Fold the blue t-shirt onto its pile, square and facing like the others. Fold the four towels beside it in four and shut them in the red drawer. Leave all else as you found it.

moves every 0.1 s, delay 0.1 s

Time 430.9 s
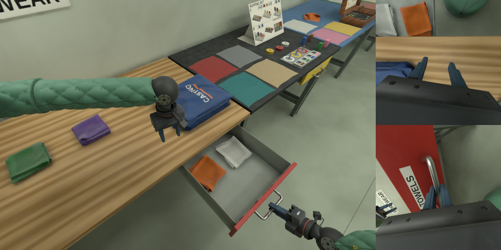C548 R585702313443547568530588464012e690580243 L480639357502600499412501453052e357579337 E500548

L463497510498482500500
L461497511498481499500
L461497511499482500503
L459498512499482500500
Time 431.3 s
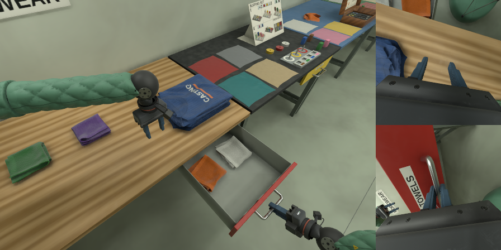C548 R585702313443547568530588464012e690580243 L465638361503600497427500432052e345577327 E500548

L461498512499482500500
L460498513498481500500e478493477
L460498513498481500500
L461498513498482500500
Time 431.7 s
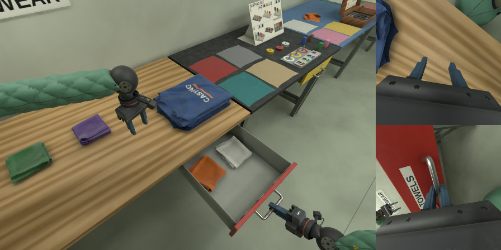C548 R585702313444547568530588464012e690580243 L449637367504600495447498415055e334575316 E500548

L461499513498482500500
L459498515499481500500
L461498514499482501500
L460499515498482501500
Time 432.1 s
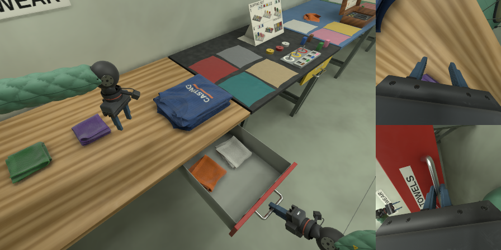C548 R585702313444547568530588464012e690580243 L433637373506600494471496404055e327573306 E500548

L461499515498481501500e490494486
L460501516498481500500e491493487
L460502517498481501500
L459503518498480501500
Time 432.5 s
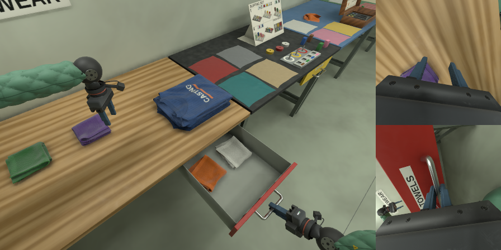C548 R585702313444547568530588464012e690580243 L417638380507599492498493400055e322570299 E500548

L460504518498480501500
L460506518498480501500
L461508517497481501500
L461509518497481501500
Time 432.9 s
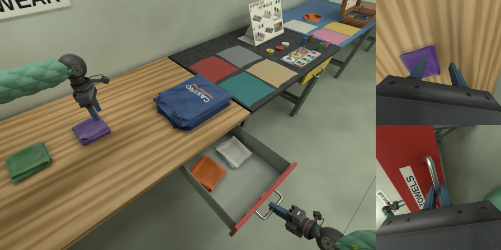C548 R586702313444547568530588464012e690580243 L400640388508599491526489404055e319570294 E500548

L462510519498482501500
L463511519498483501500e502500504
L464513519497484501500
L467517518497487500500
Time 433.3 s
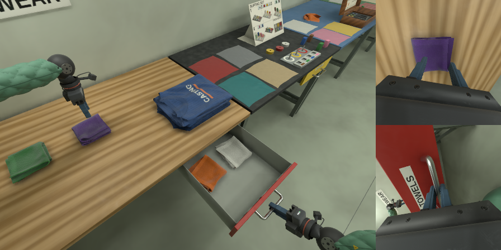C548 R586702313444547568530588464012e691580243 L385645396509599489549486414055e318570293 E500548

L470524517497489500500
L477524514498491500500
L485520510499494500500
L492511504
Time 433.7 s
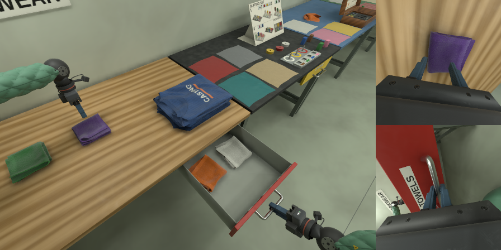C548 R586702313444547568530588464012e691580243 L374654403512598486562482423055e320573295 E500548

hold
hold
hold
hold
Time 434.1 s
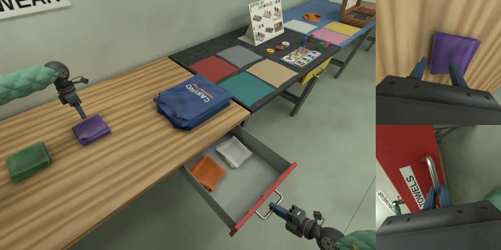C548 R586702313444547568530588464012e691580243 L373656403512598486562482424055e321574296 E500548

hold
hold
L501499500
hold
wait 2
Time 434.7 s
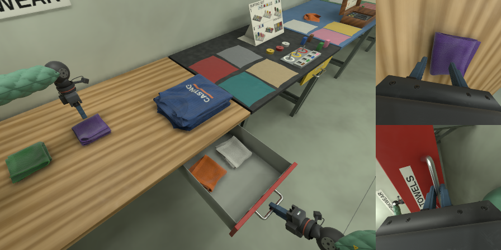C548 R586702313444547568530588464012e691580243 L373657404512598486562482424055e321574296 E500548

L502507498
L504516498499500500500
L505523498
L504522499
L501516499
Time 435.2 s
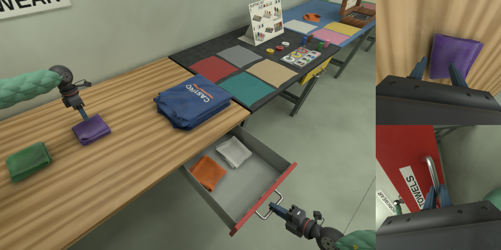C548 R586702313444547568530588464012e691580243 L374663403512598485562481424055e322577298 E500548

L500510499
L500507499
L500507499
L500507499e504502506
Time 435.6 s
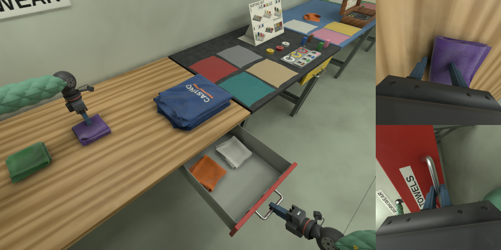C548 R586702313444547568530588464012e691580243 L375668403512598485562481424055e323579298 E500548

L501507499500500499496
L501504498
L502503496499500499492
L502503496498500499500
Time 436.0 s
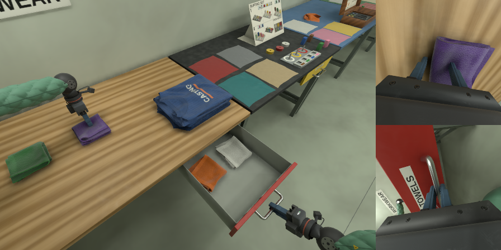C548 R586702313444547568530588464012e690580243 L375670403512598485562481424051e323579299 E500548

L502503497497500498495
L503503496
L502503496498500498496
L503503495497500498500
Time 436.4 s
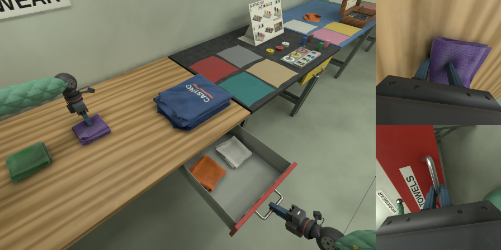C548 R586702313444547568530588464012e690580243 L375670403514597483562477425042e324579300 E500548

L502503496497500497495
L503503495497500497500
L503503495497500497496
L503503495496500497500
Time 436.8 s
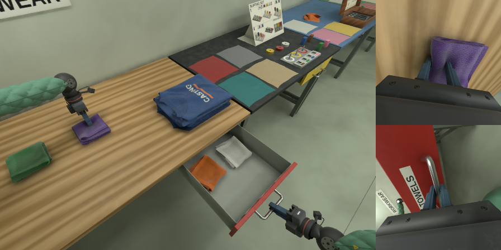C548 R586702313444547568530588464012e690580243 L376670402517596479561473426035e324580300 E500548

L502503496496500497495
L503503495495500496500
L503503495494500495495
L504503494494500495500
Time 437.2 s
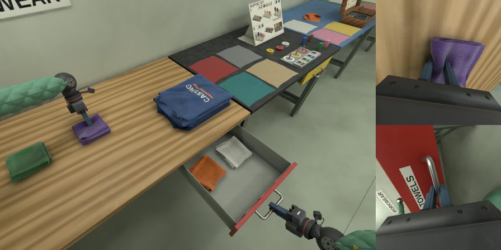C548 R586702313444547568530588464012e690580243 L376670402521594474560467427027e325581301 E500548

L503503495493500494494
L504504494492500493500
L503503495491500493490
L503504495494500495500
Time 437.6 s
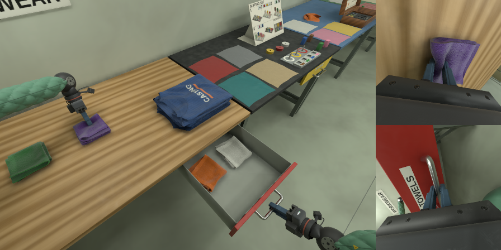C548 R586702313444547568530588464012e691580243 L377670401528590466557456431020e327583303 E500548

L502503496497500498493
L502504496499500499493
L501503496500500500494
L501503497500500500494
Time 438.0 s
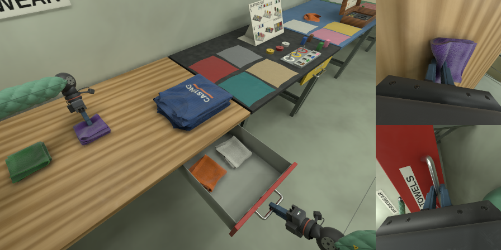C548 R586702313444547568530588464012e691580243 L377670400532587461555450433013e328584305 E500548

L501503497499500500494
hold
hold
L503495495503500502500
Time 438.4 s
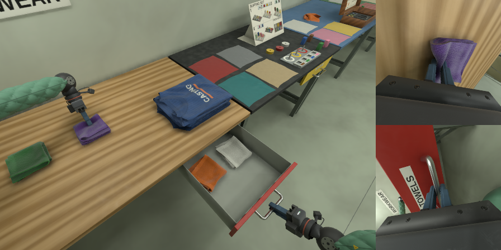C548 R586702313444547568530588464012e690580243 L377670400532586461555450433012e328584305 E500548

L505485492507500505500
L508473488511500509500e485481484
L510464486512500510500e483478480
L512459485513500511500e484477481
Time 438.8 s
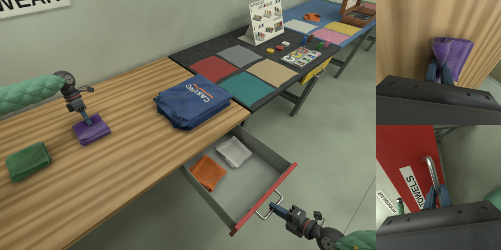C548 R586702313444547568530588464012e691580242 L379665397526591469558459429012e324580299 E500548

L513462483513500510500
L515463482512500509500
L517466481509500508500
L521468482508502506500
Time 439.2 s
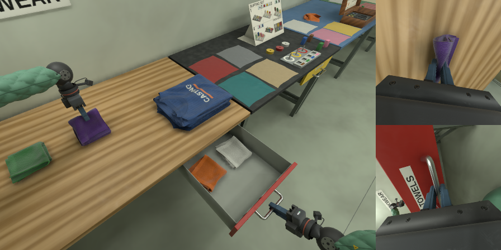C548 R586702313444547568530588464012e691580243 L385650391512598487562482424012e317571290 E500548

L527469482507505505500
L532470483506507505500
L535473485505509504500e505493512
L538479486504510503500
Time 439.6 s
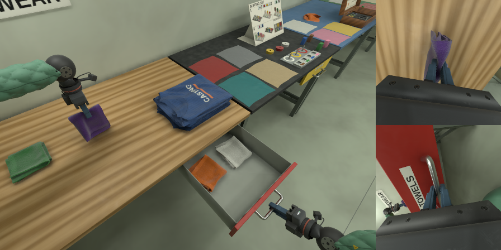C548 R586702313444547568530588464012e691580243 L395637384503600497559495419011e315567288 E500548

L538485485502510501500
L539491484501511501500
L539493484500511500500
L540495484500512500500
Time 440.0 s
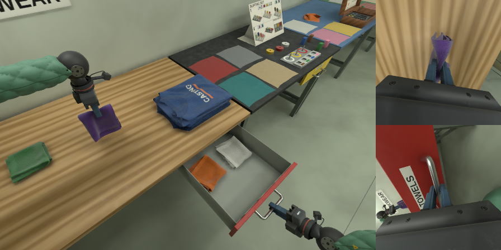C548 R586702313444547568530588464012e690580243 L411631379500600500547501412011e318567293 E500548

L541496484500513500500
L541497484500513500500e516503526
L543497484499514499500
L544497484499515499500
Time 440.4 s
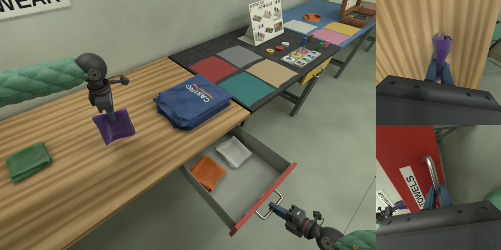C548 R586702313444547568530588464012e690580243 L427630372499600501531501405011e323568302 E500548

L544497484500515500500
L543497485500515500500
L543498485500515499500
L543498484500514499500e528506531
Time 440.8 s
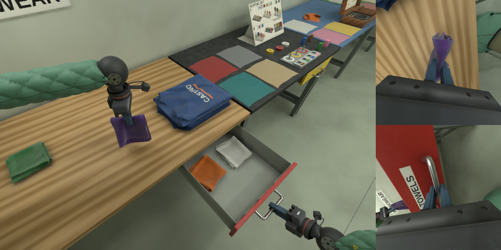C548 R585702313444547568530588464012e690580243 L445629366499600500510500401011e331571313 E500548

L543498483500514500500e529504532
L542499484500514500500e530505531
L541500485500514500500e532507530
L542501485500514500500e534507530
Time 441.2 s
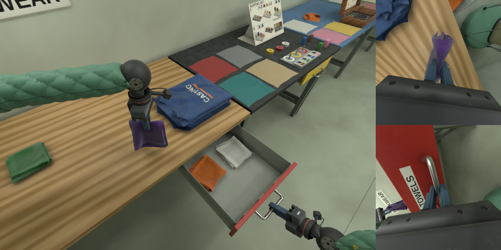C548 R585702313444547568530588464012e690580243 L463629360500600500490500401011e342573325 E500548

L543501485500515500500
L542503485499515500500
L542504485499515500500
L542505485499515500500
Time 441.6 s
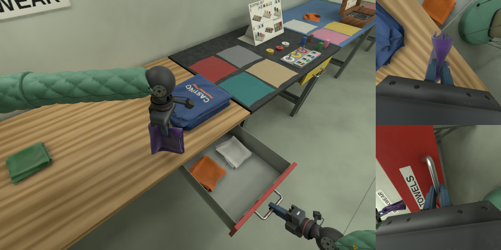C548 R585702313443547568530588464012e690580243 L481630354499600500470500405011e356576337 E500548

L542505485500514500500
L541506484499514500500
L540507482499513500500e544506522
L538508481499512500500
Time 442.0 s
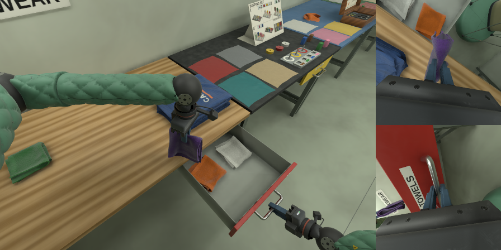C548 R585702313444547568530588464012e690580243 L498633348498600499451498413011e373579347 E500548

L537508481499511500500
L536509479499511501500
L537510477499510501500
L539511474498510501500
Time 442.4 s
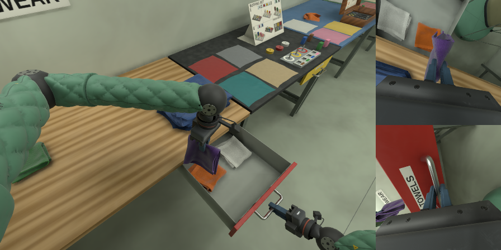C548 R585702313443547568530588464012e689580243 L514636340497600498437496422011e390582355 E500548

L539513473497510502500
L539517472497510502500
L535518474497508503500
L527521478496506503500
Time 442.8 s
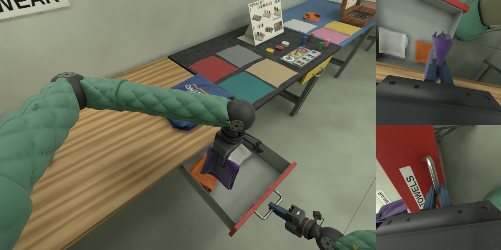C548 R584702313443547568530588464012e689580243 L530642330494600495427492432011e411587359 E500548

L521523481495504504500
L512527485495502506500
L506531487494501508500
L501538488491500510500
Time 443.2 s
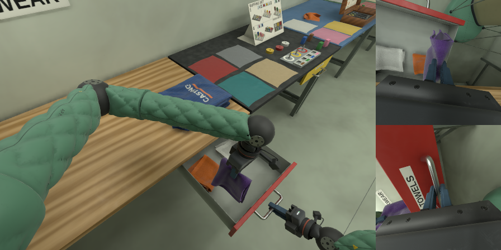C548 R584702313443547568530588464012e689580243 L539652322487598489424483437011e425594359 E500548

L498541489490500511500
L496536490491500510500
L495526493494500508500
L497513496497500504500
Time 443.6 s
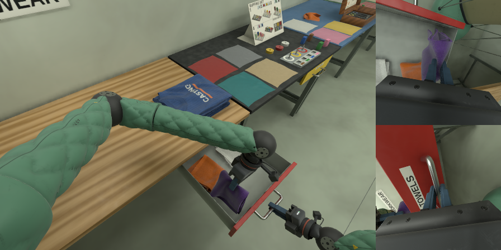C548 R584702313443547568530588464012e689580243 L539668318473593477428464441011e432603356 E500548

L498504498
hold
hold
L499498499500500501500
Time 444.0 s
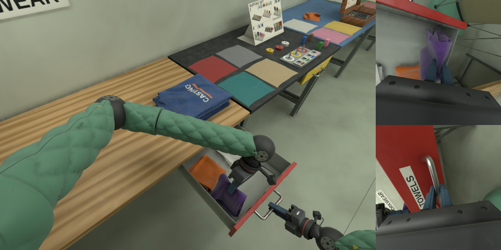C548 R584702313443547568530588464012e689580243 L539672317469592474429460442011e433606355 E500548

hold
hold
L499499499
hold
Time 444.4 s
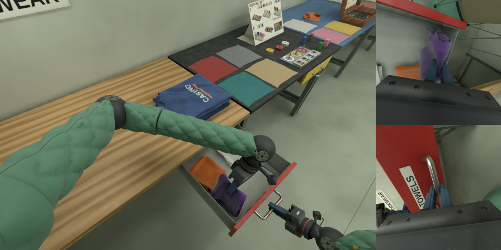C548 R584702313443547568530588464012e689580243 L539672317469591474429459442011e433605355 E500548

hold
L500502499498500502500
L501506500495500505500e514501499
L503511500493500508500e523495502
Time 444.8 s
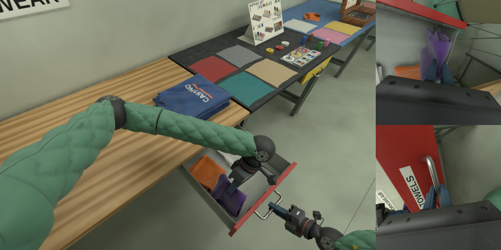C548 R584702313443547568530588464012e689580243 L539673317468591474430458442011e434606355 E500548

L505513502492500510500e530489504
L507514503492500510500e531493502
L508512506493500509500e531493501
L508512506494500508500e532491501
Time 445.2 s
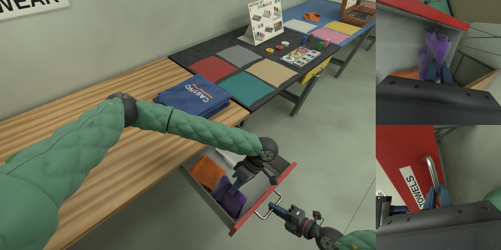C548 R584702313443547568530588464012e689580243 L541678318457583464436444448011e443603356 E500548

L510512508495500507500e531496498
L511512509496500505500e527503495
L511512509497500503500e523508493
L511511509498500502500e521507493
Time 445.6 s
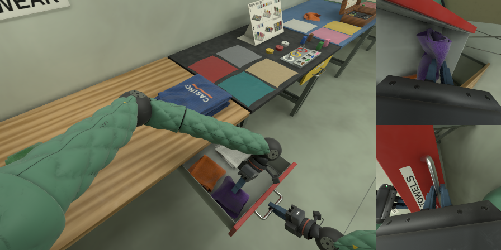C548 R584702313443547568530588464012e689580243 L545684321449575458442434453011e454602355 E500548

L511512509499500502500
L512512510499500502500
L512512510
L512512510
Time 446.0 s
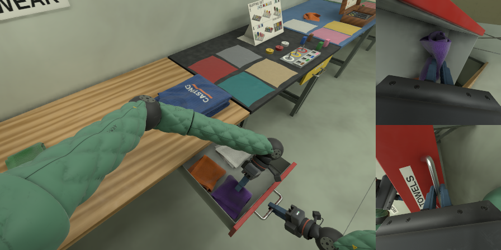C548 R584702313443547568530588464012e688580243 L550690325446572456444431454011e461604353 E500548

L512513510501500499500
L512514509
L511514508501500499500
L508516507501500499500
